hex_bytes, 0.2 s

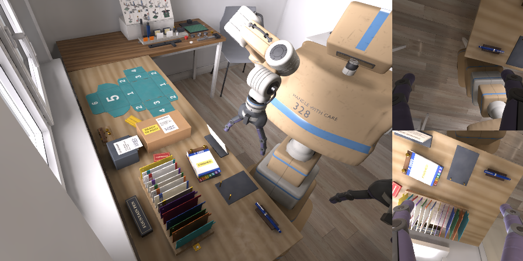R 202 575 516, 0 100 0, 74 0 -67, 126, tips 0 -74 146, 0 74 147. L 460 545 239, 0 100 0, -74 0 67, 126, tips 0 75 146, 0 -74 147. Base. Camera 914, 5 72 69, 100 -7 0

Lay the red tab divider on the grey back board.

80A7FA7FB8008008000008008008008008008007FC80A7F78008008000008008008008008008009537757A3
